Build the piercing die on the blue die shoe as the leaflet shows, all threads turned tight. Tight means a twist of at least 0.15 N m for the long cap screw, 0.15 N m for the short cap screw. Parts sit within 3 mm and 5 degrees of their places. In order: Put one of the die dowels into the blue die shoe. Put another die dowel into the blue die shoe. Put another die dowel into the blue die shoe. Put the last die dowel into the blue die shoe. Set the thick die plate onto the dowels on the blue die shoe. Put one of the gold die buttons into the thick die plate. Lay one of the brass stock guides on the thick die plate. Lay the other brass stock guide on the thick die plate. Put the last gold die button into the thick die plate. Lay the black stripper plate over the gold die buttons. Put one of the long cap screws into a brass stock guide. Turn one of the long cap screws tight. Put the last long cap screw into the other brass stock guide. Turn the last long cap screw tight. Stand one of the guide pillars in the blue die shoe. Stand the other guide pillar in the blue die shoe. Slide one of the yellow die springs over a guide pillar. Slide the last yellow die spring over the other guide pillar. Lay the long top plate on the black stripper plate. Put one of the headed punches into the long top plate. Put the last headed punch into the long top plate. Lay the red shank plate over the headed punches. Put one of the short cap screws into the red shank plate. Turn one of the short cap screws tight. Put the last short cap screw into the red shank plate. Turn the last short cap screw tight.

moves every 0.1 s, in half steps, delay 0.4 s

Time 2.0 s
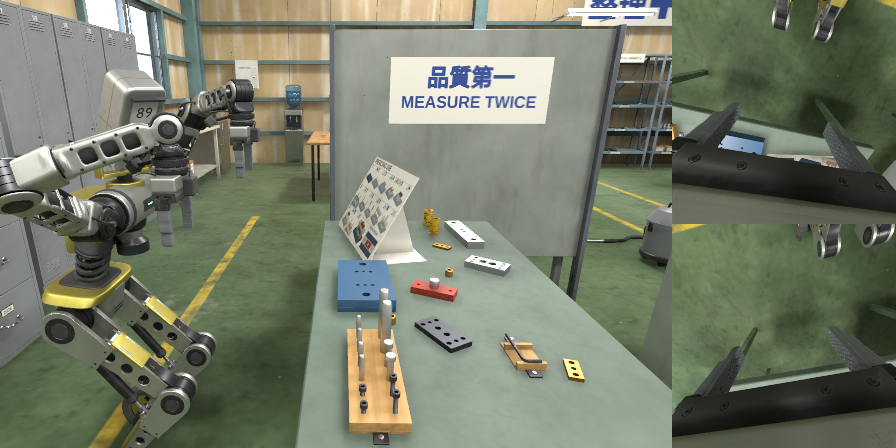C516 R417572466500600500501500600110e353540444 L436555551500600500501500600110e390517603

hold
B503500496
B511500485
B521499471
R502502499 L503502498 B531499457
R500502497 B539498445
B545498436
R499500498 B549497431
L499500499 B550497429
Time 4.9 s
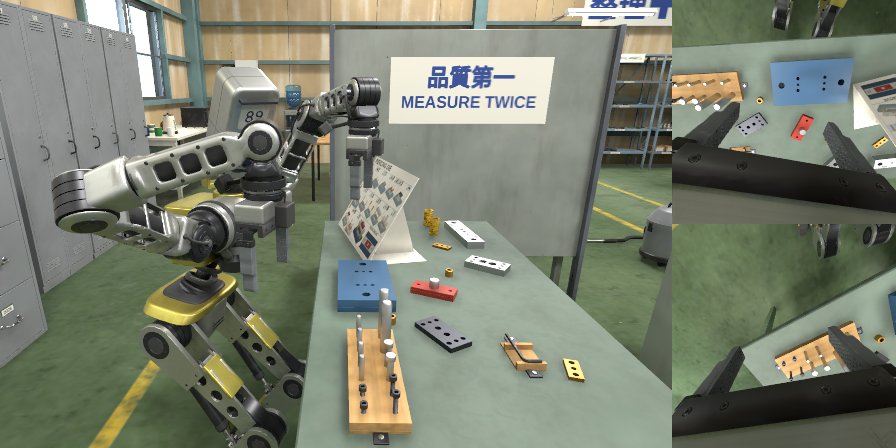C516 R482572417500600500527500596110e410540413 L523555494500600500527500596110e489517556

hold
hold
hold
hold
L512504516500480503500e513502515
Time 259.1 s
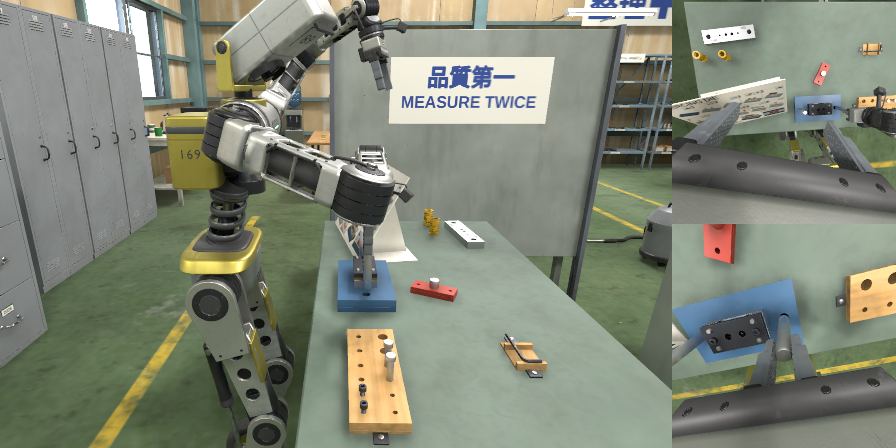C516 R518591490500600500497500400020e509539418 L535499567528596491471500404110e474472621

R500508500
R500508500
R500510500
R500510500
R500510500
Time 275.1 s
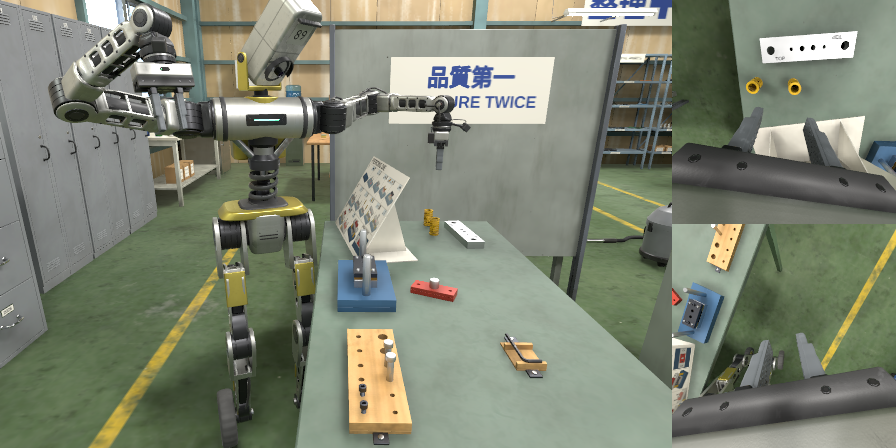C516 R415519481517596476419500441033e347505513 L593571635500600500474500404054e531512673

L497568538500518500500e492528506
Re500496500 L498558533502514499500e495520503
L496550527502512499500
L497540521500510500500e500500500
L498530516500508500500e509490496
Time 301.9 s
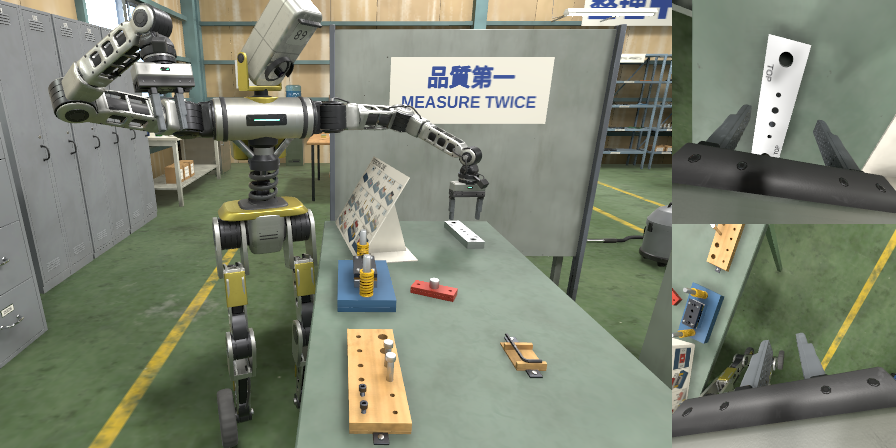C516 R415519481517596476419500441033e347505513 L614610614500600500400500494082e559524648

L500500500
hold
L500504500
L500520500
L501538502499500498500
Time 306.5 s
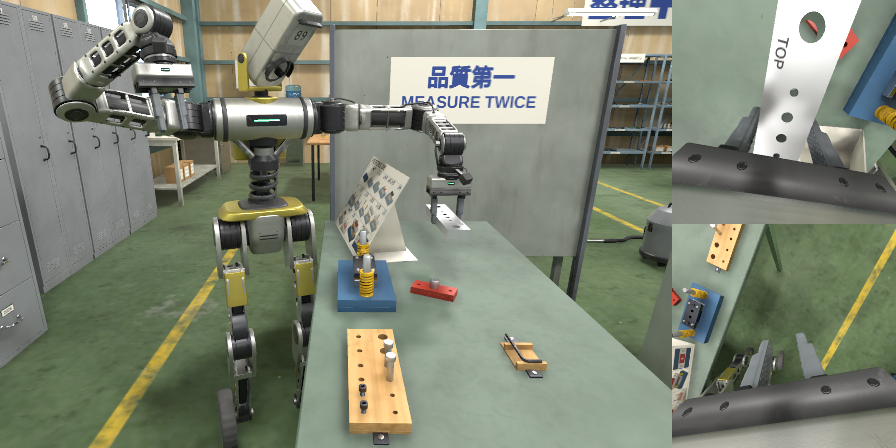C516 R415519481517596476419500441033e347504514 L572588536500600500400500499058e572521606

L404494463500504500500
L406494467e484494436
L412494472
L422494477
L436494480500502500500
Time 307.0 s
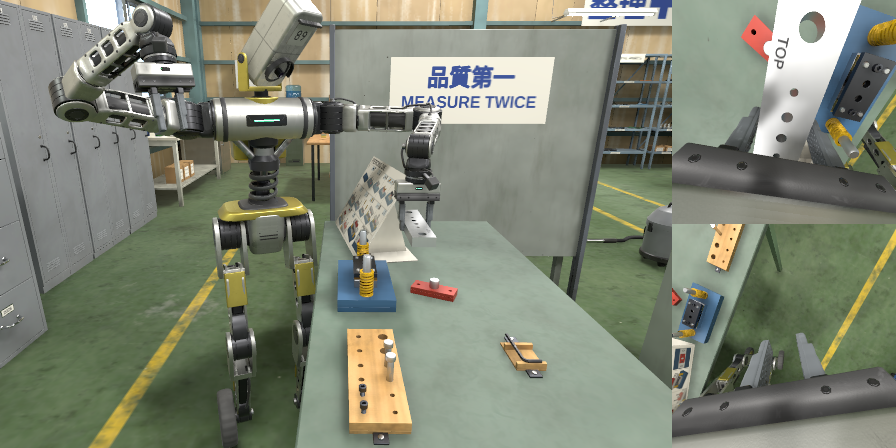C516 R415519481517596476419500441033e347504514 L547588522500600500400500501058e570522588

L448494484
L458494487
L466494492498502501500
L474494493
L482494495
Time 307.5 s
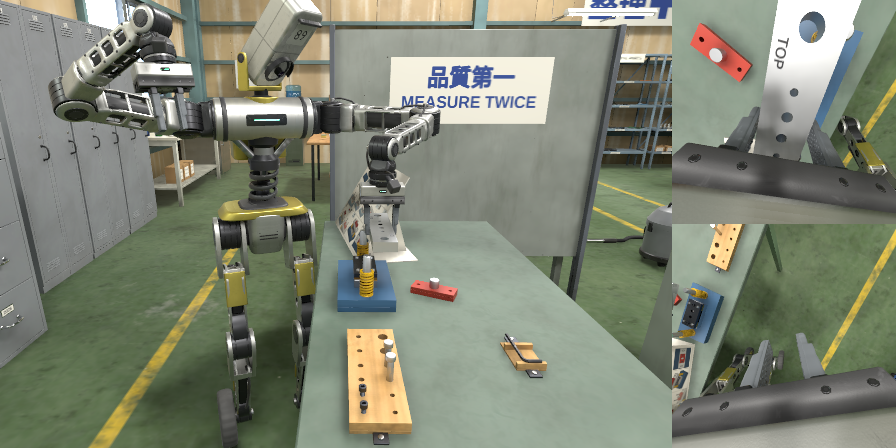C516 R415519481517596476419500441033e347504514 L526588516501600500400501502058e565521574

L491494497
hold
hold
hold
L500496500
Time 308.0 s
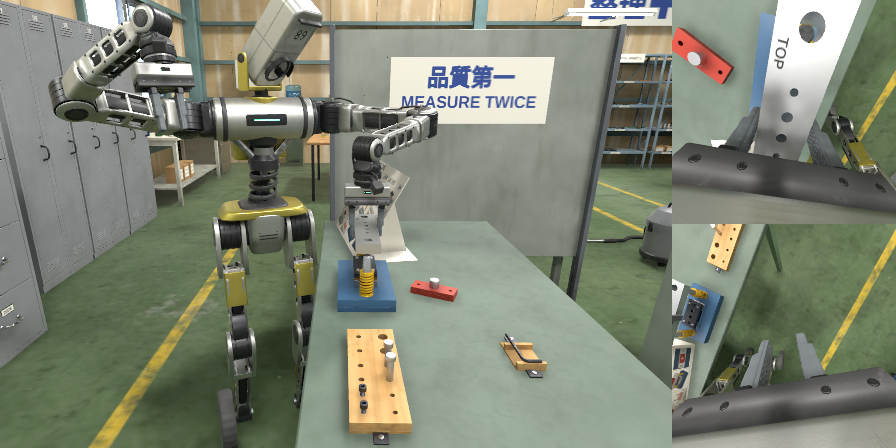C516 R415519481517596476419500441033e347504514 L518588514500600500400500503058e562522570

L500502500
L501506502
L501506502500498500500
L502504499
L500504500500500500500
L498506501
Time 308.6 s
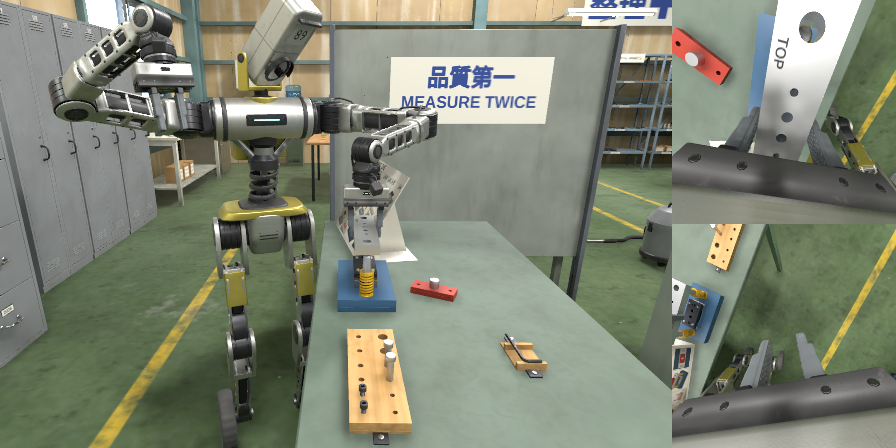C516 R415519481517596476419500441033e347504514 L518590514500600500400500503058e562523570

L498506501
L500506500
L500506500
L500506500
L500504500
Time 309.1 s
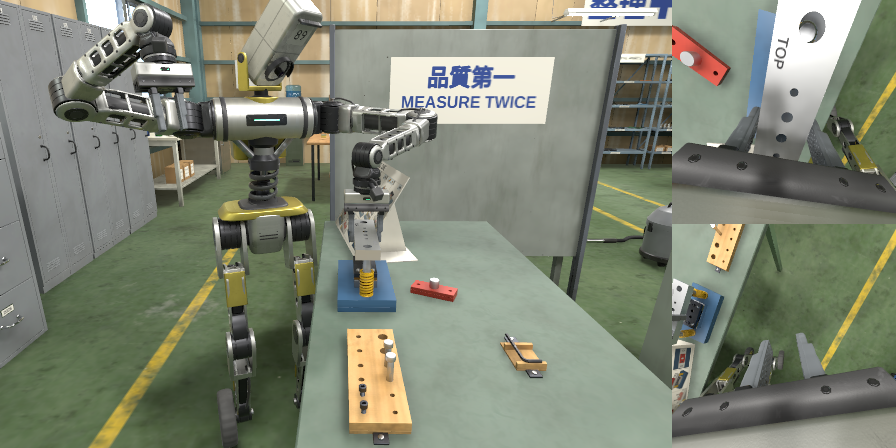C516 R415519481517596476419500441033e347504514 L518593513500600500400500503058e562524570

L498504501
L498504501
L500506500
L500506500
L500506500
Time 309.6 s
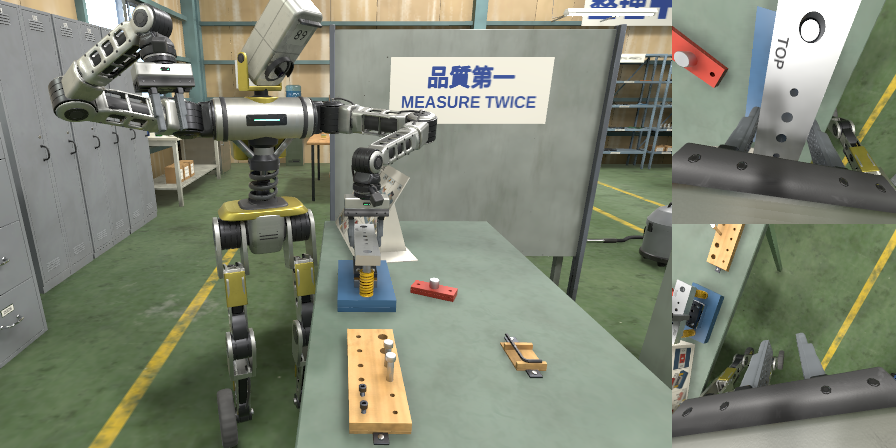C516 R415519481517596476419500441033e347504514 L518596513500600500400500503058e562525569

L500504500
L500504500
L498506501
L498506501
L500506500e498500497
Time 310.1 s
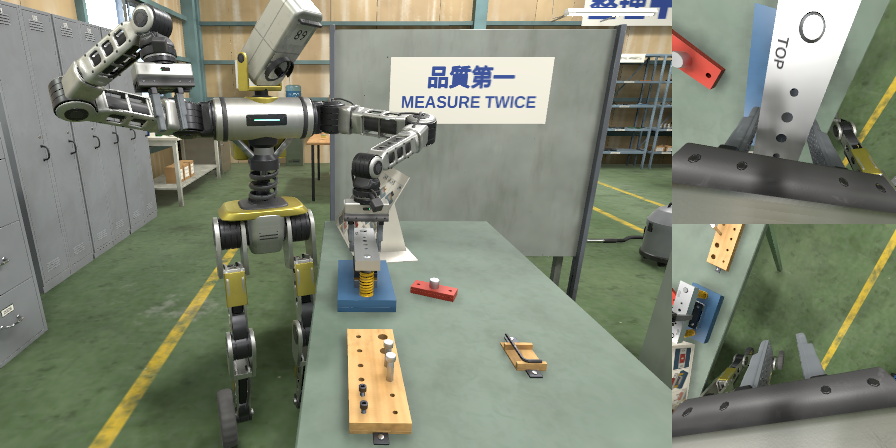C516 R415519481517596476419500441033e347504514 L518599513500600500400500503058e561527569

L500504500e498500497
L499504503e499498498
hold
hold
hold
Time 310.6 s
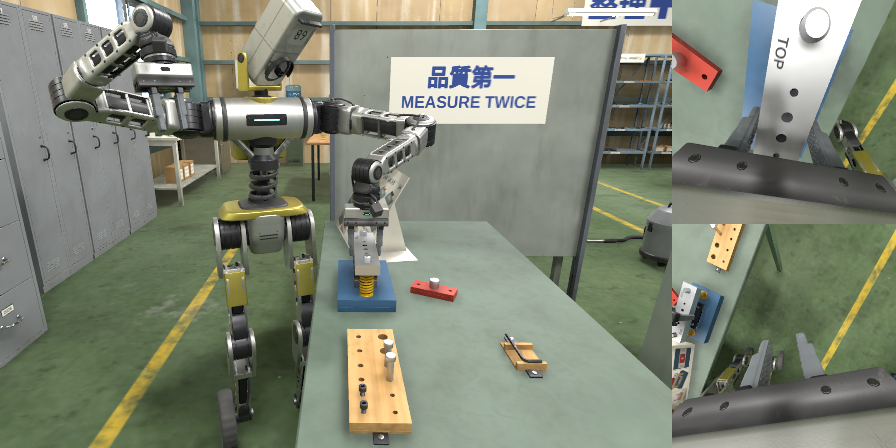C516 R415519481517596476419500441033e347504514 L518601513500600500400500503058e561528569

L499502503500500500516
L499504503
L500490500
L500468500
L500448500
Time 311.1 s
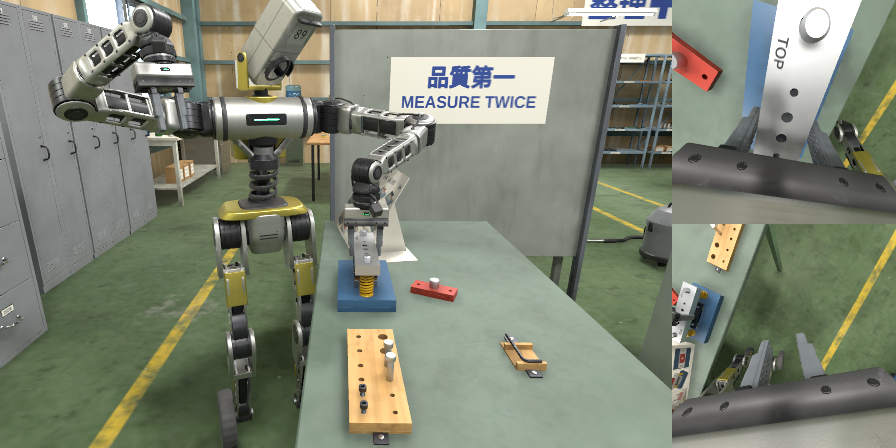C516 R415519481517596476419500441033e347504514 L518602514500600500400500503074e561527568

L503438501
L507438503498500501500
L509442506496500501500
L514436507493498500500
L516428509491498501500
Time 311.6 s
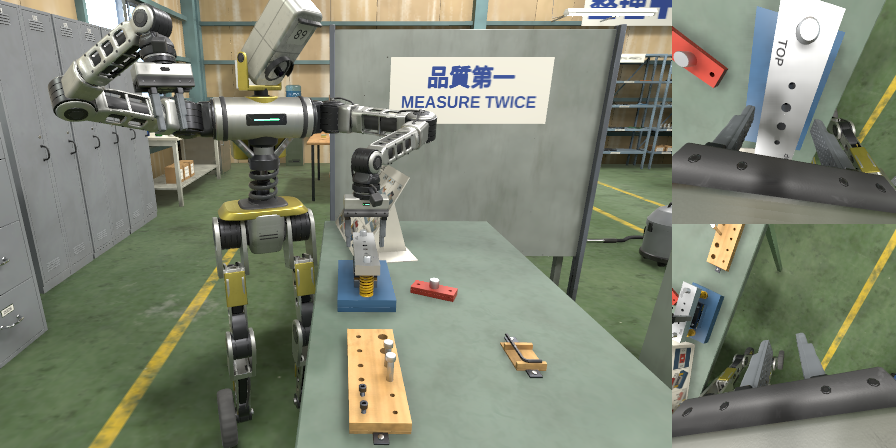C516 R415519481517596476419500441033e347504514 L519592514500600500400500503074e562523570

L518418509490498499500
L521410510490498499500e513460537
L521408510490498499500
L521408513490498499500
L522408512490498499500
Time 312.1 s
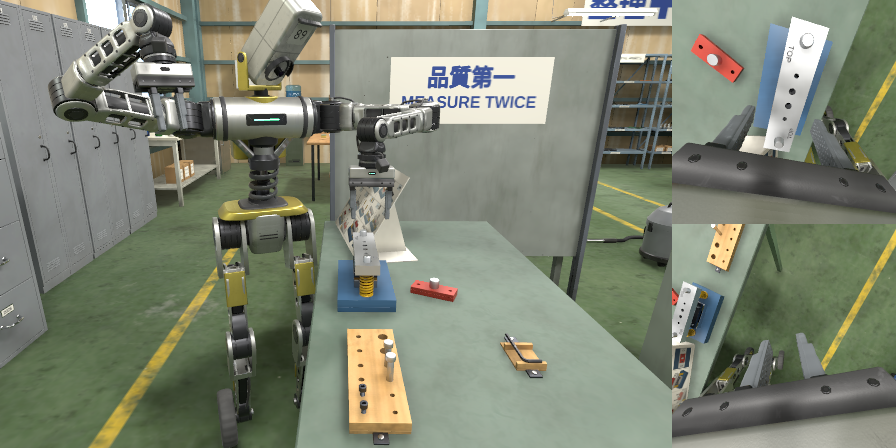C516 R415519481517596476419500441033e347504514 L522572516500600492400500501074e566516578

L521408510490498499500
L520410508490498499500
L518414509491498501500
L518422509491498501500
L517430508491498501500
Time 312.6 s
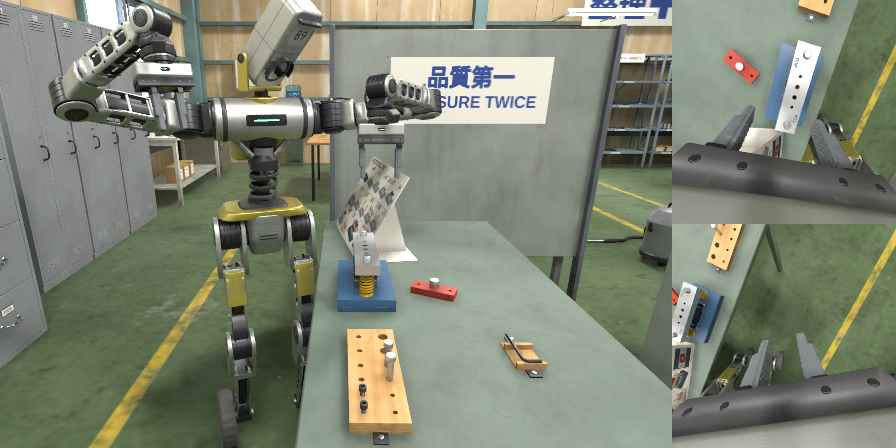C516 R415519481517596476419500441033e347504514 L528547519500598482400500499074e568508587

L514440507493498500500
L512450507494498499500e497478509
L508460504
L507470503497500499500
L503484501
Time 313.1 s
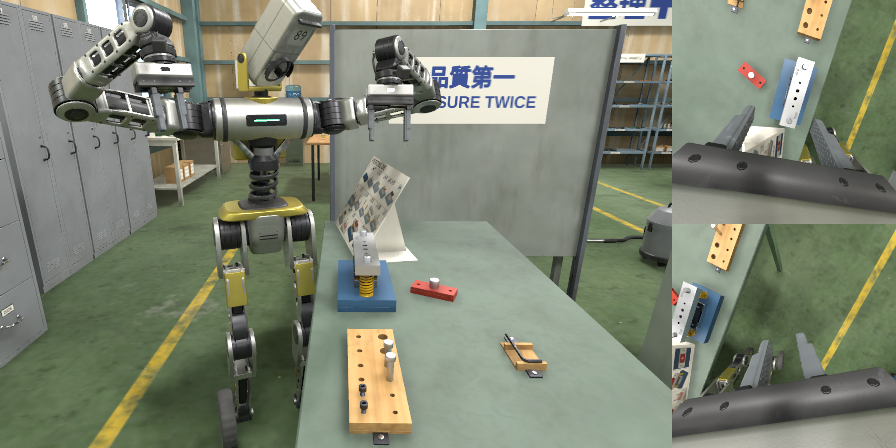C516 R415519481517596476419500441033e347504514 L533526521500596473400499498074e568503591

hold
L500500500
hold
hold
B499500506
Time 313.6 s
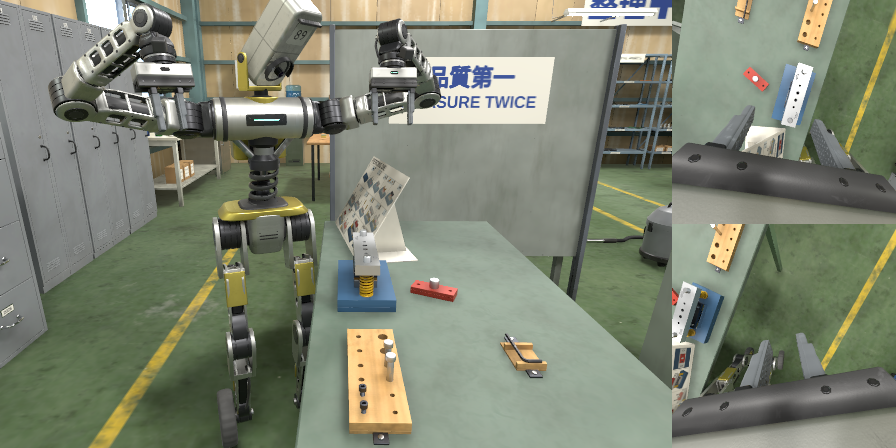C516 R415519481517596476419500441033e347504514 L534519522501596471400500497074e568500592

B498500517
B497500530
L504500502 B495500542
R503500501 B494500552
B493499560
B493499567
R500500500 B492500572
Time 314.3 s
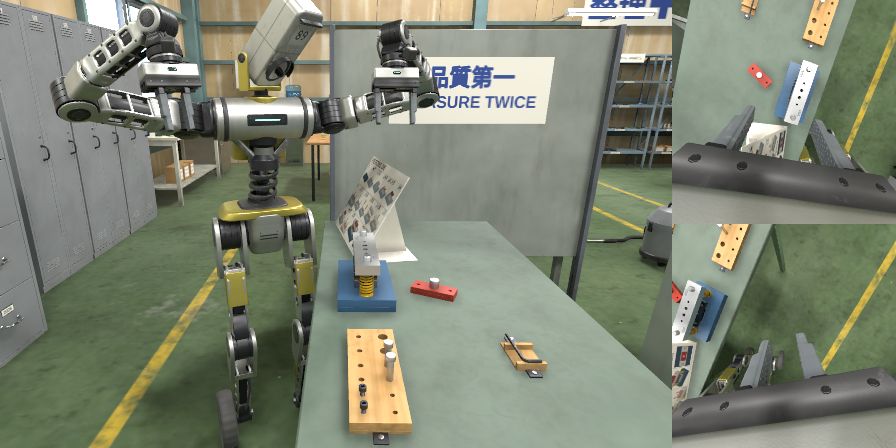C516 R425519480519596478425500434033e354504507 L540519531503596471401500489074e568500604

L501500502 B492500575
R503498501 B491499575
B491499574
B492500570
L500500500500498500500 B493500564
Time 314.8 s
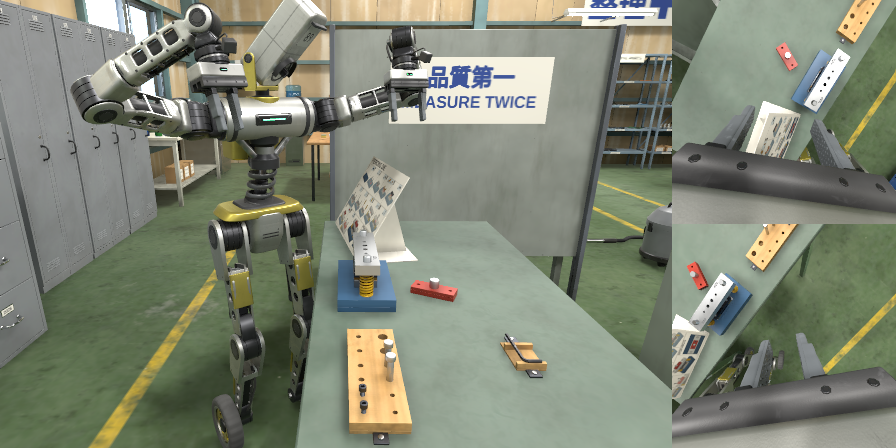C516 R452519483524596483442500419033e380504492 L552519560510596473406500466074e561500641

B494499557
R498500498 L498500498 B495499548
B496500538
L500500498 B497500526
R500500500 L502500498500502500500 B498500514
